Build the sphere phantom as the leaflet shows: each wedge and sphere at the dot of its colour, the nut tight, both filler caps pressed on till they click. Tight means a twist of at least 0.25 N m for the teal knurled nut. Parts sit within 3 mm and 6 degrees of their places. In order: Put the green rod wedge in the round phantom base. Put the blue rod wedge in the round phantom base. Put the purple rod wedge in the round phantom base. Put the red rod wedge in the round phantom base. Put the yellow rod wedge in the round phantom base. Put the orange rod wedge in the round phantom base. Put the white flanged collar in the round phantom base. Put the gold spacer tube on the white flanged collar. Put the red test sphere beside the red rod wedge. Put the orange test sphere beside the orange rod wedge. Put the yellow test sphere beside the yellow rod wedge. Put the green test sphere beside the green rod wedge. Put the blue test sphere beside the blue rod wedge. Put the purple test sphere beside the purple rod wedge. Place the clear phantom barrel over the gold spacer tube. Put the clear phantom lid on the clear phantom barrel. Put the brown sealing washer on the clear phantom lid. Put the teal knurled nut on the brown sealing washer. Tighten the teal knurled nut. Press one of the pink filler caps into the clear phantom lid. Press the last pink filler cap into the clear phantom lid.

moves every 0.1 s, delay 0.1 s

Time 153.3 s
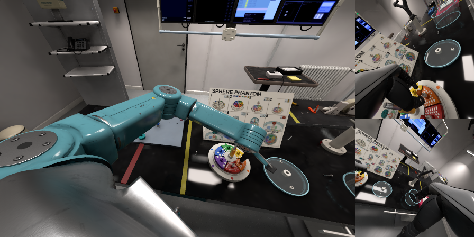C542 R619536231500600500563500577096t515488623i521606624m504606625e595508142 L574618317497600499423497436016t515475624i515432625m507456566e490556332 E539542

L487467509t500501500i500499500m500500502
L478461515500499500500m500500502
L467460521500498500500e464475517
L458465525m500500502
L450475528500499500500m500500502
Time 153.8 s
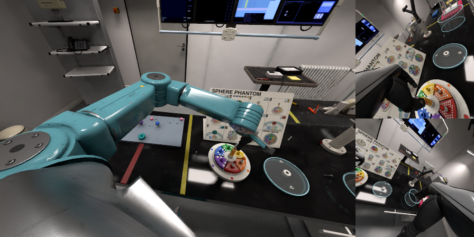C542 R619537231500600500563500577096t515488623i521606624m504606625e595508142 L565601323497600499424497435019t515477624i515429626m507457571e480546338 E539542

L446487529m499500502
L443499528m499500502e437498505
L443507527e435499500
L443513526
L444516526500499500500
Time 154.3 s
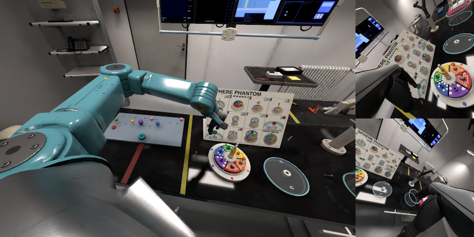C542 R619536231500600500563500577096t515488623i521606624m504606625e595508142 L537595337498600500424498435019t515477624i515429626m506457574e449543343 E539542

L444516526
L443516526
L443515526
L444514527
L444513527500499500500
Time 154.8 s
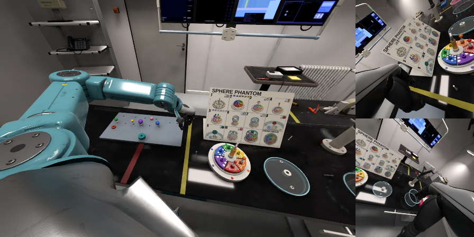C542 R618536231500600500563500577096t515488623i521606624m504606625e595507142 L507603351498600500425498434019t515477624i515429626m506457574e417545333 E539542

L443512527
L443511528500499500500
L443509528
L444509528500499500500
L443509528
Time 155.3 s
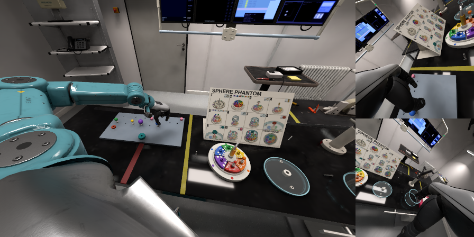C542 R618536231500600500563500577096t515488623i521606624m504606625e595507142 L478609365499600500425499433019t515477624i515429626m506457574e398543317 E539542

L443509528
Re501500500 L443509528e491501488
L444510527
L445511527500499500500
L449511524
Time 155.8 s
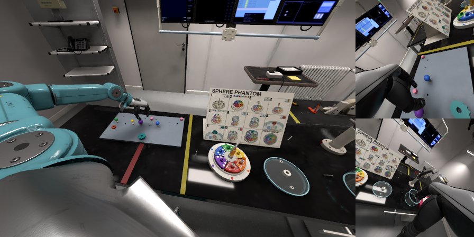C542 R619536231500600500563500577096t515488623i521606624m504606625e595508142 L451613379499600499426499433019t515477624i515429626m506457574e392542310 E539542

L456509521501500500500
L465507517
L472506514
L481504510
L488503506
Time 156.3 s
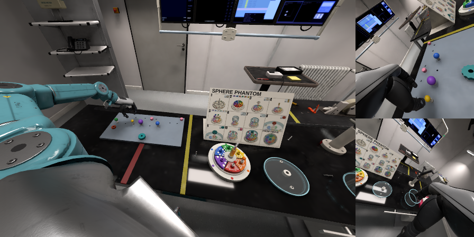C542 R619536231500600500563500577096t515488623i521606624m504606625e595508142 L427619391500600500426500432019t515477624i515429626m506457574e394543312 E539542

L495501503
hold
L500500500
hold
hold
L502505497
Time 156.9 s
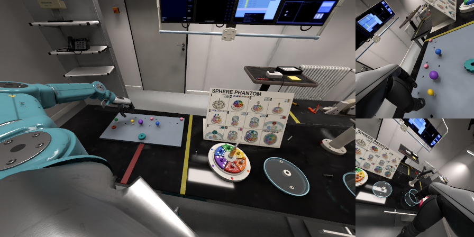C542 R619536231500600500563500577096t515488623i521606624m504606625e595508142 L423619392499600500426500432019t515477624i515429626m506457574e395544313 E539542

L505511495
L507517494
L508519494500500499500
L506519496
L503515498
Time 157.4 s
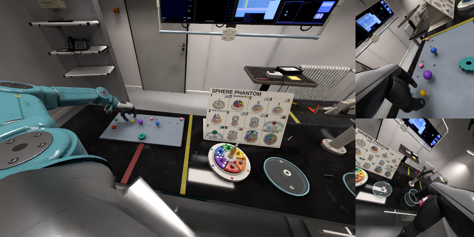C542 R619536231500600500563500577096t515488623i521606624m504606625e595508142 L426626390500600500427500432019t515477624i515429626m506457574e395544314 E539542

L501511499
L500507500
hold
L500501500
hold
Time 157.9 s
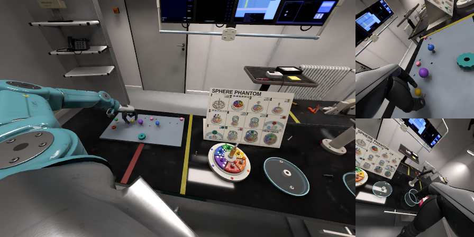C542 R619536231500600500563500577096t515488623i521606624m504606625e595508142 L427631389500600500427500432019t515477624i515429626m506457574e397545316 E539542

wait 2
Lt500495500i500506500
hold
Li500506500
Lt500496500i500506500
Lt500496500i500506500
Li501506500
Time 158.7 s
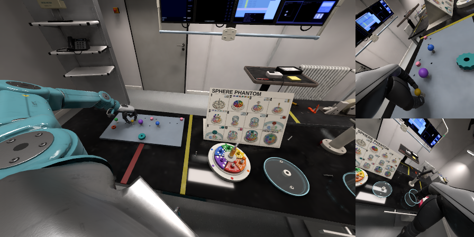C542 R619536231500600500563500577096t515488623i521606624m504606625e595508142 L427631389500600500427500432010t515472624i515435626m506457574e397545316 E539542

Lt500496500i501507500
Lt500499500i500503499
Lt500495498i500506497m500500498
Lt501492498i501508497m501500497
Li501507498
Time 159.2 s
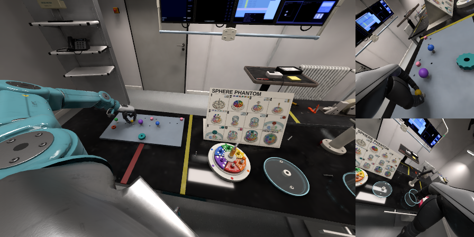C542 R619536231500600500563500577096t515488623i521606624m504606625e595508142 L427631389500600500427500432006t515470625i516441626m506457574e397545316 E539542

Lt501491498i501507498m500500497
Lm500500497
Lm500500497
Lm500500497
L500499500
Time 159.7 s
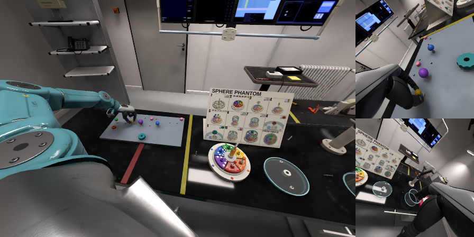C542 R619536231500600500563500577096t515488623i521606624m504606625e595508142 L427631389500600500427500432005t515469624i516441625m507456569e397545316 E539542

L500496500m500500497
L500492500
L501487499500499500500m500500497
L504484495
L514483485499497500500
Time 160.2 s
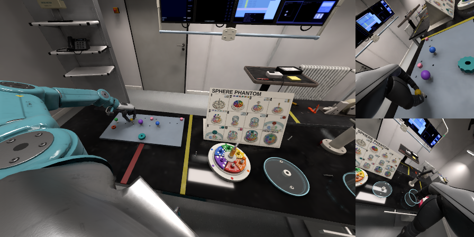C542 R619536231500600500563500577096t515488623i521606624m504606625e595508142 L427627389500600500427500432006t515469624i516441625m507456565e395544314 E539542

L526483476499495500500m500499498e486493481
L537482470500494501500e488492481
L545482468500493501500
L551485469499492500500
L554488473499492500500
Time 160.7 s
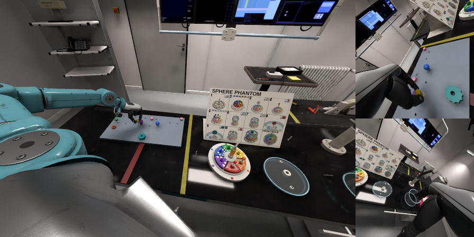C542 R619536231500600500563500577096t515488623i521606624m504606625e595508142 L444618375499600499434499425006t515469624i516441625m507455563e390540306 E539542

L557491477499492500500
L558494481499492500500
L560495484500492500500
L561496487500492500500
L561497488499492500500
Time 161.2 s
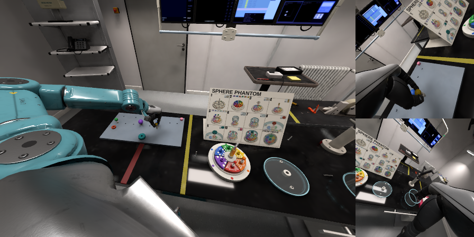C542 R619536231500600500563500577096t515488623i521606624m504606625e595508142 L474614364498600498445498416006t515469624i516441625m507455563e396542315 E539542

L561497489499492500500e547511540
L561496489500493500500e554507538
L561494490500493500500e559506534
L561493490499493501500
L561492490499493501500
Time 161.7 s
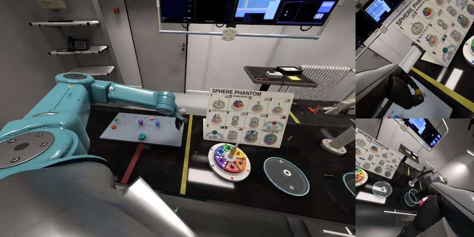C542 R619536231500600500563500577096t515488623i521606624m504606625e595508142 L506611359498600497457496410006t515469624i516441625m507455563e421547335 E539542

L561492490500492500500
L560492489500492500500
L560492487500493500500e567501504
L559494484500493500500e567499498
L558496480500493500500
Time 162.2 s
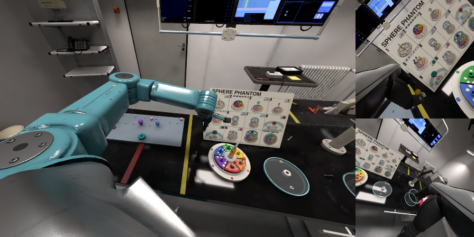C542 R619537231501600500563500577096t515488623i521606624m504606625e595508142 L538607353497600495470495405006t515469624i516441625m507455563e456550342 E539542

L557499475499493500500
L554502471499493500500
L550505469500493500500e557504476
L544506469500494500500e550503474
L536506471500495500500e541504474
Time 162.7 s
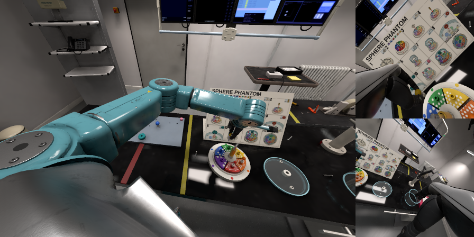C542 R618536231500600500563500577096t515488623i521606624m504606625e595508142 L566608339497600494483493402006t515469624i516441625m507455563e489551334 E539542

L525512477500496499500e529507479
L516516485e518509485
L508516493500499500500
L503511498
L501506500
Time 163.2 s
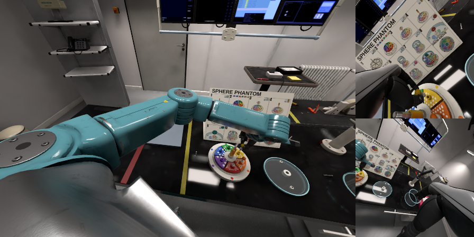C542 R619536231500600500563500577096t515488623i521606624m504606625e595508142 L576615330497600493488493401006t515469624i516441625m507455563e503555324 E539542

hold
hold
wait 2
L500502499
L500505498
L500506499
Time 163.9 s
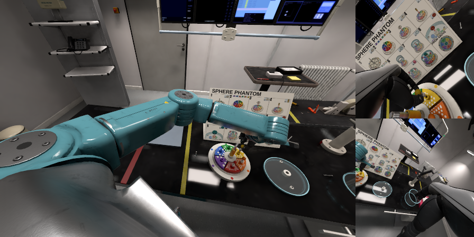C542 R619536231500600500563500577096t515488623i521606624m504606625e595508142 L576616330497600493488493401006t515469624i516441625m507455563e503556323 E539542

L500505500
hold
hold
hold
L500501500
L500503500
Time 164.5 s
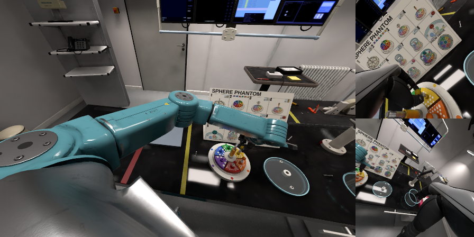C542 R619536231500600500563500577096t515488623i521606624m504606625e595508142 L576618329497600493488493401006t515469624i516441625m507455563e503557323 E539542

L500505500
L500505500
L500504500
hold
hold
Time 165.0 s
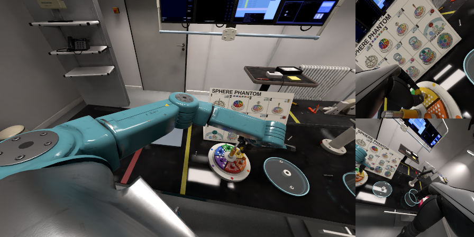C542 R619536231500600500563500577096t515488623i521606624m504606625e595508142 L576620329497600493488493401006t515469624i516441625m507455563e503558323 E539542

hold
Lt501495499i501503499
L500499499t500501500i500501500
Li500499500
Lt500502500i500499500
Lt500502500i500498500
Lt500503500i499497500
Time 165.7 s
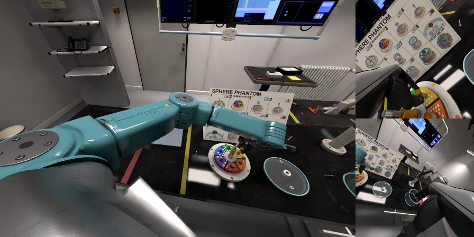C542 R619536231500600500563500577096t515488623i521606624m504606625e595508142 L576620329497600493488493401009t515471624i516439626m507455563e503558323 E539542

L500496500t500508500i499490500m500501504
L499491501t500508500i500489500
L497486504500499500500t500505500m500501508
L494483510500498500500i500496500m500501507
L485485522501497500500m500500506
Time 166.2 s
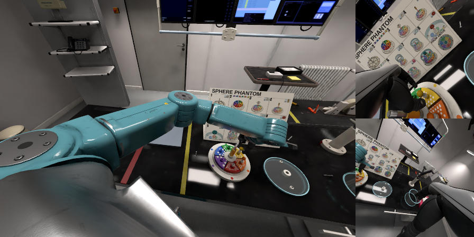C542 R619537231500600500563500577096t515488623i521606624m504606625e595508142 L576616330497600493488493401022t515479625i515428626m507457567e503557324 E539542

L475489533501496500500
L465492540500494500500m500499502e465491524
L458493541500494500500
L452495537501494500500
L448497531501494500500
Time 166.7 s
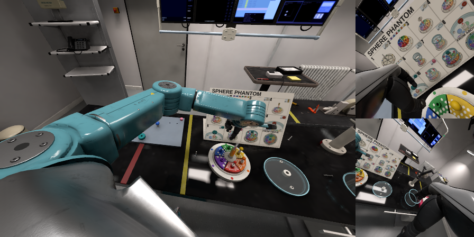C542 R619536231500600500563500577096t515488623i521606624m504606625e595508142 L562610346499600494496494400023t515479625i515427626m507456574e489553334 E539542

L444500525501495500500e448497517
L442503520500495500500e447496513
L441504516500495500500
L440505512500496501500
L440507509500496501500
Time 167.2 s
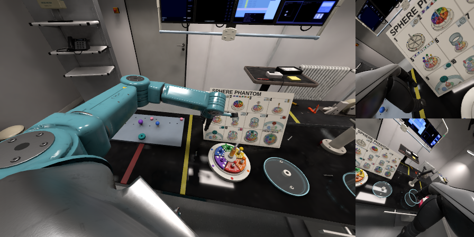C542 R619536231500600500563500577096t515488623i521606624m504606625e595508142 L532611359500600495506495400023t515479625i515427626m507456574e461552342 E539542

L440507509500496500500
L440506509500496500500e445496491
L440506510501496500500e446494487
L440506510501496500500e447492483
L440506511500496501500
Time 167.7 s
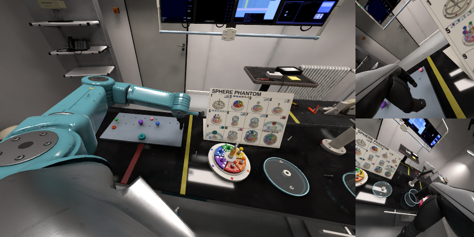C542 R619537231500600500563500577096t515488623i521606624m504606625e595508142 L501614364500600497513497401023t515479625i515427626m507456574e432551339 E539542

L440505513500496501500
L441504514500496500500
L441503515501495500500
L441503515501495500500
L441503516501496500500
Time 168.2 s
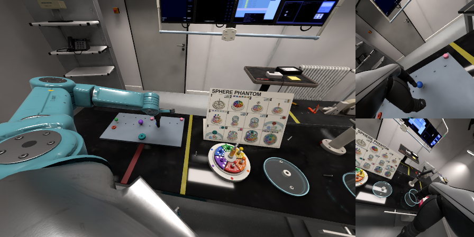C542 R619537231500600500563500577096t515488623i521606624m504606625e595508142 L470617371500600497520497402023t515479625i515427626m507456574e407546326 E539542

L441503517501496500500
L441503517501495500500
L441503516500495500500e480494477
L441503515500495501500e484497479
L441503515501496500500
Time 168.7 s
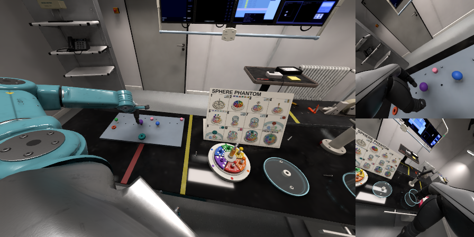C542 R619537231500600500563500577096t515488623i521606624m504606625e595508142 L442618379501600499527498404023t515479625i515427626m507456574e394541312 E539542

L441503515501496500500
L442503514501496500500
L448503513501496501500
L455503511501496501500
L464502509501497500500
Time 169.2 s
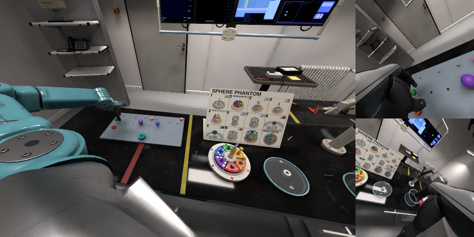C542 R619536231500600500563500577096t515488623i521606624m504606625e595508142 L409620387501600500535499406023t515479625i515427626m507456574e389539305 E539542

L471502507501498500500
L480501504
L488501502500499500500
L494500501
hold
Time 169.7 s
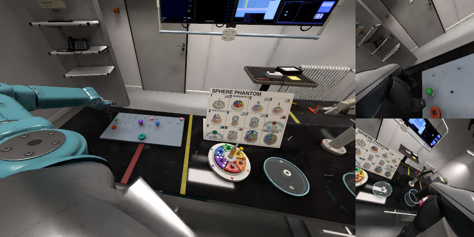C542 R619536231500600500563500577096t515488623i521606624m504606625e595508142 L395620391501600500538500408023t515479625i515427626m507456574e389538305 E539542

hold
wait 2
L504504502500500501500
L507509504
L509515506
L509517506
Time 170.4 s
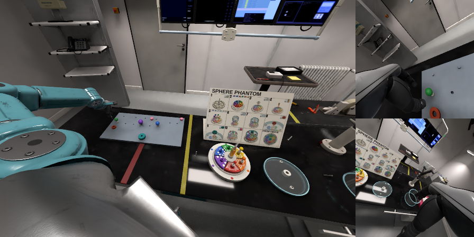C542 R619536231500600500563500577096t515488623i521606624m504606625e595508142 L396622391500600500539500408023t515479625i515427626m507456574e390539307 E539542

L508517504
L504514502
L501510501
L500506500
L500503500
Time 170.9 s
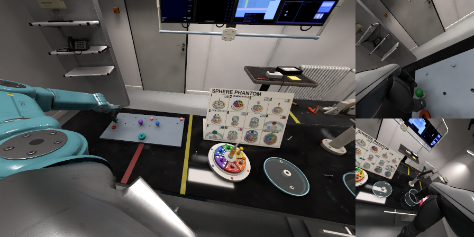C542 R619536231500600500563500577096t515488623i521606624m504606625e595508142 L399630393500600500539500408023t515479625i515427626m507456574e393542312 E539542

hold
hold
hold
Lt500494500i500506500
hold
Li500506500
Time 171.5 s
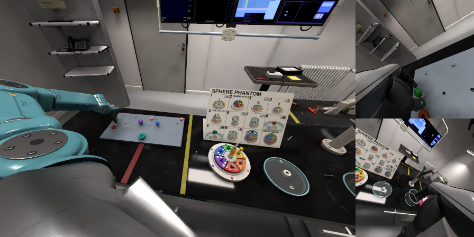C542 R619536231500600500563500577096t515488623i521606624m504606625e595508142 L399631393500600500539500408019t515477625i515430626m507456574e394542312 E539542

Lt500495500i500507500
Lt500496500i500506500
Lt500495500i501507500
Lt500500499i500503500
Lt500496499i501506498
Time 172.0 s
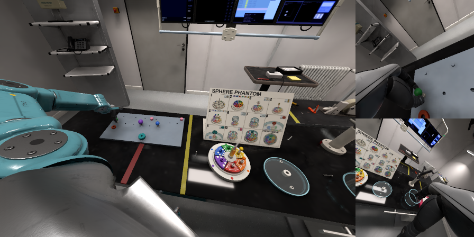C542 R619536231500600500563500577096t515488623i521606624m504606625e595508142 L399631393500600500539500408010t515471625i515437626m507456574e394542312 E539542

Lt500492498i501509497m500500497
Lt501491498
Lt501490498m500500497
Lm500500497
Lt501491498m500500497
hold
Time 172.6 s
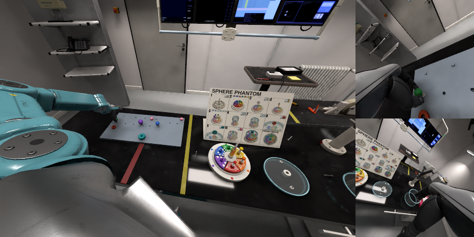C542 R619536231500600500563500577096t515488623i521606624m504606625e595508142 L399631393500600500539500408009t515471624i515439626m507456570e394542312 E539542

Lm500500497
L500499500
L500496500m500500497
L500492500
L502487499m500500497
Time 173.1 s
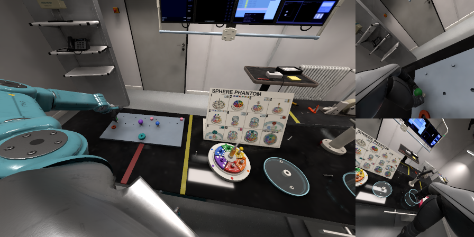C542 R619536231500600500563500577096t515488623i521606624m504606625e595508142 L399630393500600500539500408009t515471624i515439626m507456566e393542312 E539542

L507485498500502501500
L519485494499507501500
L533487490499512500500
L546488485500516499500e494499491
L553489482499518500500e495500492
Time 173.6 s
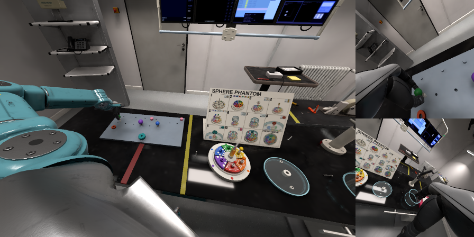C542 R619536231500600500563500577096t515488623i521606624m504606625e595508142 L409622390499600500527500404009t515471624i515439626m507456563e391539308 E539542

L557490481499519500500
L558492481499520500500
L558494481499520499500
L558495481499520499500
L558496481499519499500
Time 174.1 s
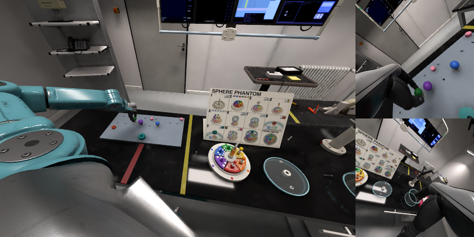C542 R619537231500600500563500577096t515488623i521606624m504606625e595508142 L439618380499600499492499400009t515471624i515439626m507456563e390539307 E539542

L558498481499519500500
L559498481499519500500
L558499481499519500500
L558498481500520499500
L558498480500520500500
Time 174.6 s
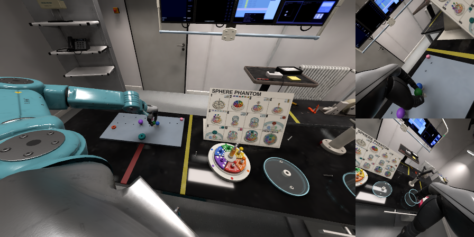C542 R619537231500600500563500577096t515488623i521606624m504606625e595508142 L469617370498600499459498409009t515471624i515439626m507456563e397542316 E539542

L558497481499519500500
L559497481499519500500
L559497481499519499500e535507526
L558496481500519499500
L557495481500519500500
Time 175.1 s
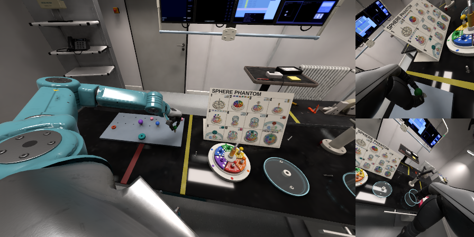C542 R619536231500600500563500577096t515488623i521606624m504606625e595508142 L500615360498600498430497429009t515471624i515439626m507456563e412548329 E539542

L558496480500520500500
L558496481499520500500
L558496481499519500500
L558496481500519500500e551501513
L558496480500519500500e553498510
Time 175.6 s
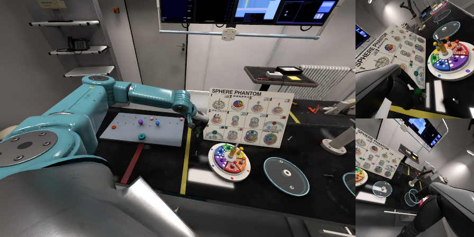C542 R619536231500600500563500577096t515488623i521606624m504606625e595508142 L530613349497600499409496458009t515471624i515439626m507456563e435551340 E539542

L557496480500519500500
L555496481500519500500
L550496484500517499500
L544499486500514499500
L533505489500511499500
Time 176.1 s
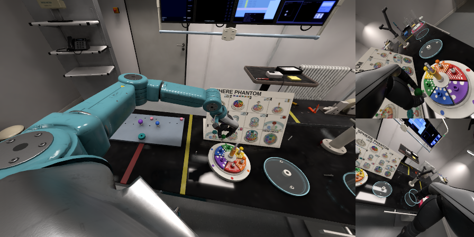C542 R618536231500600500563500577096t515488623i521606624m504606625e595508142 L558611340496600500401496490009t515471624i515439626m507456563e463550342 E539542

L522511492500508500500
L511512497
L504511499
hold
L500502500
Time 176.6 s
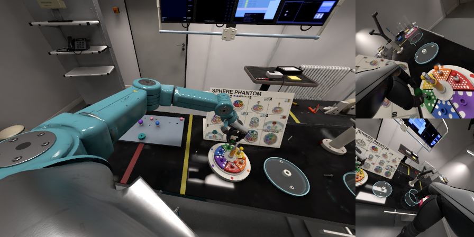C542 R618536231500600500563500577096t515488623i521606624m504606625e595508142 L567616337496600500400496499009t515471624i515439626m507456563e474554339 E539542

hold
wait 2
L499501500
L499502500
L500503500
L500504501
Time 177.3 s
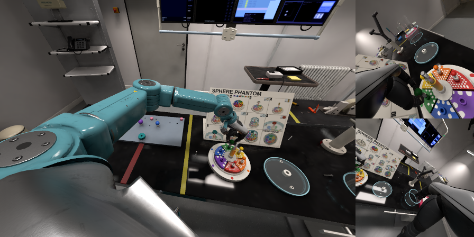C542 R618536231500600500563500577096t515488623i521606624m504606625e595508142 L567616337496600500400496499009t515471624i515439626m507456563e474554339 E539542

hold
hold
hold
L500501499
L500503499
L500505499
